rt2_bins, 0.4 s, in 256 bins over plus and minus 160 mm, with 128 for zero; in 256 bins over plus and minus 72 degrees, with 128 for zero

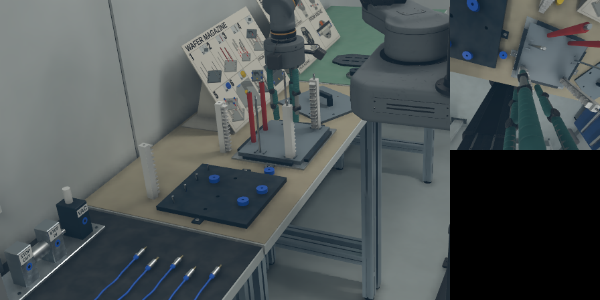R 405 -87 131, 0 1 -100, 86 -51 -1, 46. Base. Camera -254 1369 841, 46 -77 -45, -88 -46 -10

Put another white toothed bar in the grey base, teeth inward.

0 139 139 178 128 128 127 163 128 128 128
